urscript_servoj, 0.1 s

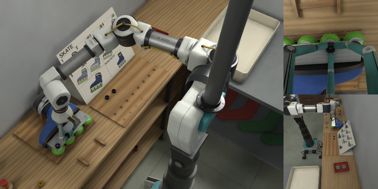R joints 89 0 -111 70 -84 70 -166, 498 151 98, 0 0 -100, 58 82 0, 16, tips 0 -15 199, 12 7 199, -13 8 199. Torso joints 444. Base. Camera -178 689 1487, 30 -52 -80, -84 -55 4
servoj([1.5456, 0.0055, -1.9343, 1.2215, -1.4748, 1.2167, -2.8909])
rq_move(231)
set_thumb([0.000, -0.015, 0.199])
set_index([0.012, 0.007, 0.199])
set_middle([-0.013, 0.008, 0.199])
set_torso([0.444])
set_base([0.000, 0.000, 0.0000])

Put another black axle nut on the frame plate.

servoj([1.5455, 0.0062, -1.9347, 1.2237, -1.4745, 1.2169, -2.8883])
rq_move(253)
set_thumb([0.000, -0.006, 0.197])
set_index([0.004, -0.001, 0.196])
set_middle([-0.005, 0.001, 0.196])
